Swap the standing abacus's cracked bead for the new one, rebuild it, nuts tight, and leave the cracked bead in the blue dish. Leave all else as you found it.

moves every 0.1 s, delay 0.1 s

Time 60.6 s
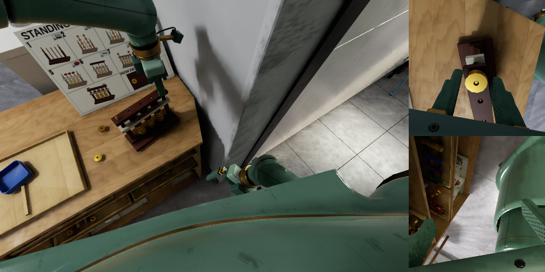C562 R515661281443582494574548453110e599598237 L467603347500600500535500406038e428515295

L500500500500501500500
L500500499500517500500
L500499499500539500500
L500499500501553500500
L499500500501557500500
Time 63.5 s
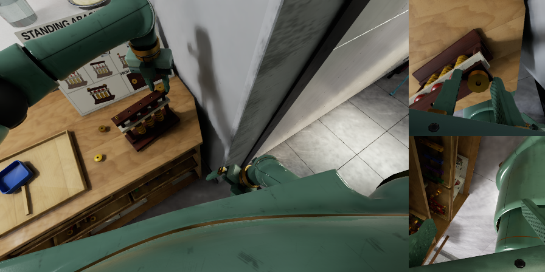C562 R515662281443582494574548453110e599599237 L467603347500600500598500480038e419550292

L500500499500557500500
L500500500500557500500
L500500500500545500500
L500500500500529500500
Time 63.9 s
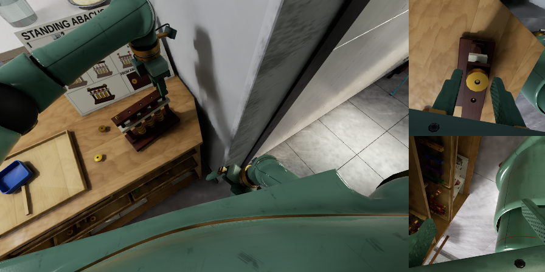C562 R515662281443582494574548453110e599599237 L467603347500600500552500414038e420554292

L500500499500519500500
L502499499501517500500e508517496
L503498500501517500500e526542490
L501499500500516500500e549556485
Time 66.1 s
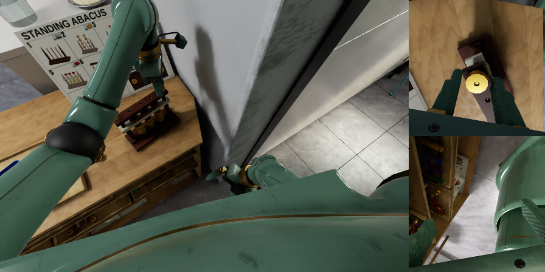C562 R515662281443582494574548453110e599599237 L467603347500600500510500400038e439574286

hold
hold
hold
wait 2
L500499499500477500500e483491504
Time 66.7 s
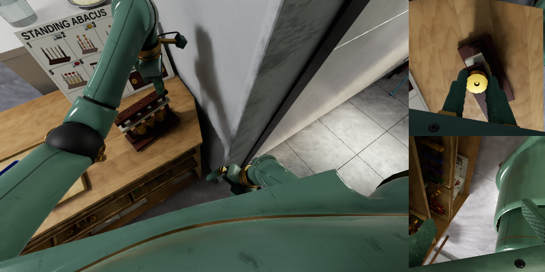C562 R515662281443582494574548453110e599599237 L467603347500600500510500400024e439574286

L500499499500454500500e469481508
L500500500500443499500
L500500500500442499500
L500500499500442500500
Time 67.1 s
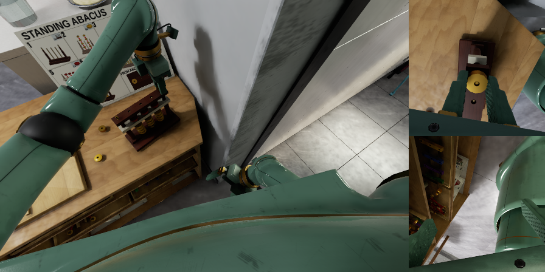C562 R515662281443582494574548453110e599599237 L467603348500600500567500426024e431569288

L500500499499443500500
L500500499499442500500
L500500499500442500500
L500500499500443500500
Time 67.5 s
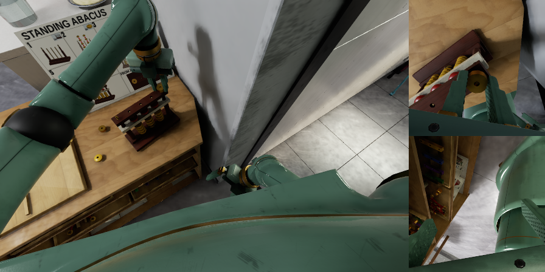C562 R515662281443582494574548453110e599599237 L467603347500600500600500499024e428566289

L500500499500442500500
L500500499500443500500e496495501
L500500499500443500500
L500500500499443499500
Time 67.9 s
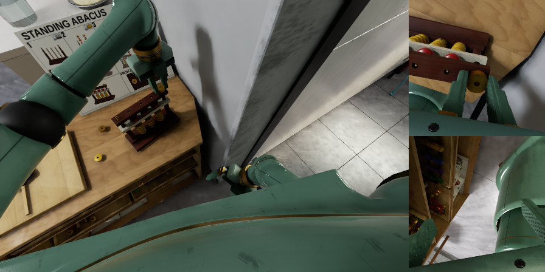C562 R515662281443582494574548453110e599599237 L467603347500600501568500573024e426563290

L500500500499442499500
L500500499500442500500
L500500499500442500500e496495501
L500500499499443500500
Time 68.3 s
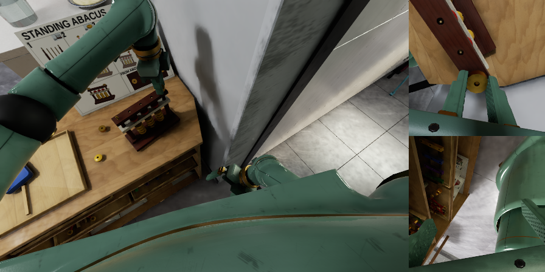C562 R515662281443582494574548453110e599599237 L467603347500600501491499600024e423560291

L500500499499443500500
L500500499499443500500
L500500499499442500500
L500500499499442500500
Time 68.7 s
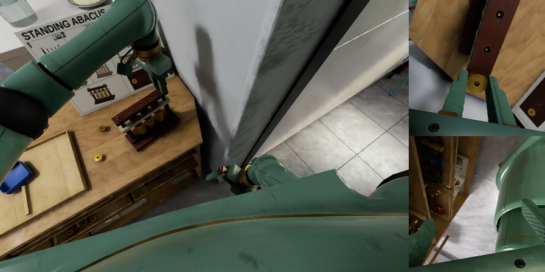C562 R515662281443582494574548453110e599599237 L467603347500600500420500560024e422557291

L500500499500443500500e498494502
L500500499500443500500
L500500500500443499500
L500500500500443499500
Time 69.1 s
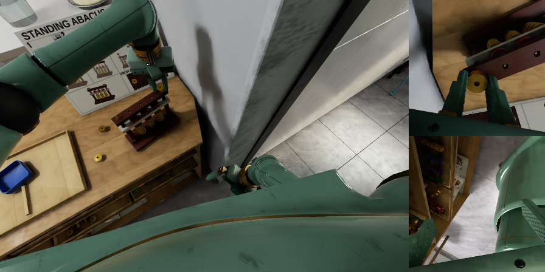C562 R515662281443582494574548453110e599599237 L467603347500600500402500482024e421553292

L500500499500442500500
L500500499500443500500
L500500499500445499500
L500500499500458499500
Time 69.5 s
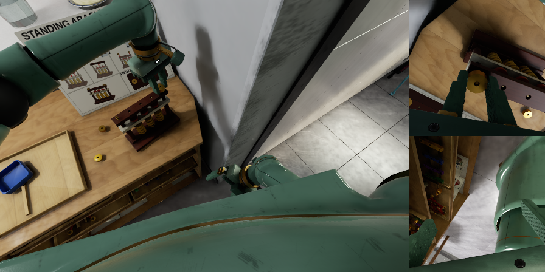C562 R515662281443582494574548453110e599599237 L467603347500600500447500415024e419549293

L500500500500472500500
L500500500500479500500
L500500499500481500500
L501500499500482500500
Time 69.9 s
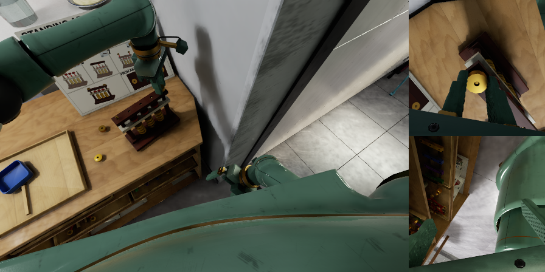C562 R515662281443582494574548453110e599599238 L467603348500600500487500401024e419546293

L503500498499482500500e502469505
L503500498499480500500e508438508
L502501499499478499500e518429506
L500501500499476500500e528438502
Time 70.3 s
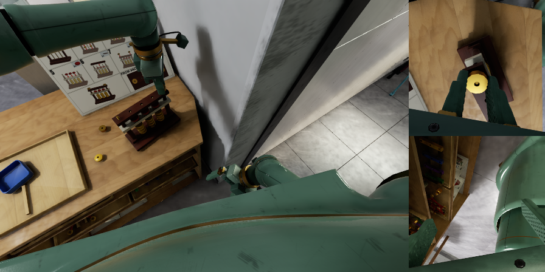C562 R515662281443582494574548453110e599598238 L468603347500600500515500401024e420533295

L499500500499476501500e534452500
L499500500500479501500e533465499
L500499500500487501500
L500499500
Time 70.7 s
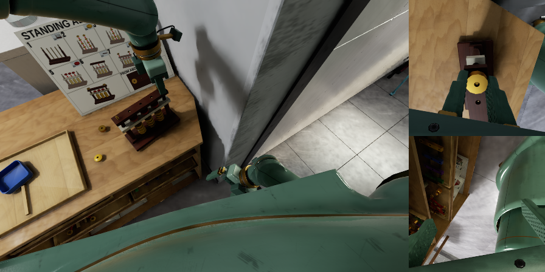C562 R515662281443582494574548453110e599599237 L467603347501600500545499411024e432512295

hold
hold
L500499500501500500514
hold
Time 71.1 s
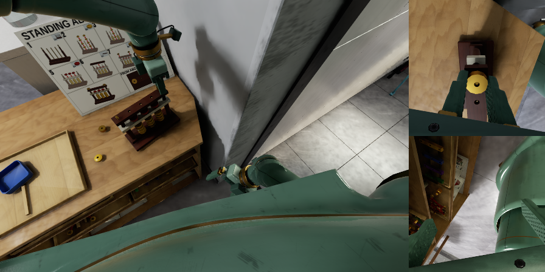C562 R515662281443582494574548453110e599599237 L467603347500600500546499411024e433511295

hold
L500500499
hold
L500500499500515500500
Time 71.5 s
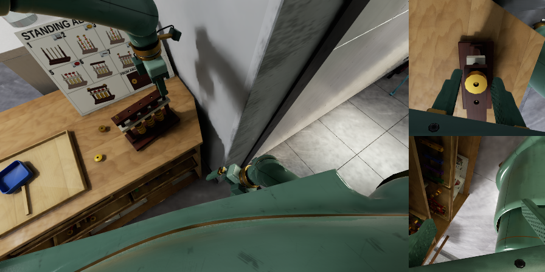C562 R515662281443582494574548453110e599599237 L467603347500600500547500412038e433511295

L500499500500537500500e481518501
L499500500500552500500
L498500501501556500500
L500500500501557500500
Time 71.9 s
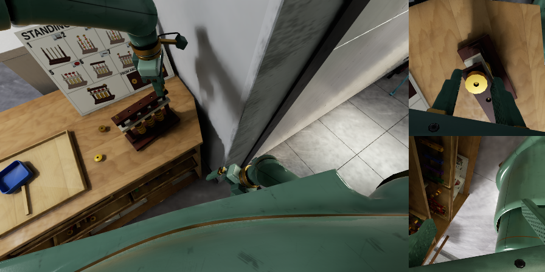C562 R515662281443582494574548453110e599599237 L467603347500600500493500400038e428516295

L501500499500556501500
L500500499500557500500
L500500500500557500500
L500500499501557500500e493511499
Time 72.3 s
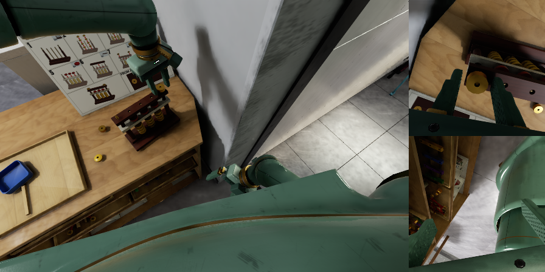C562 R515662281443582494574548453110e599599237 L467603347500600500422500438038e423523295

L500500499501557500500
L500500499500558500500
L500500500500557500500
L500500500500557500500
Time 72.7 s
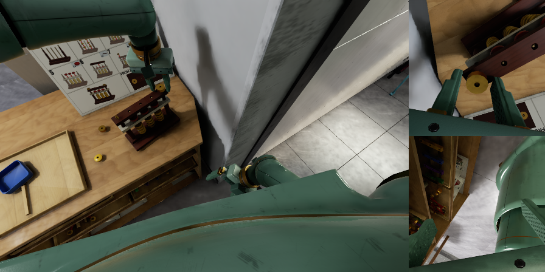C562 R515662281443582494574548453110e599599237 L467603347500600500401500517038e420528295

L500499500501556500500
L500499500501556500500e498509499
L500500499501557501500
L500500499500558501500
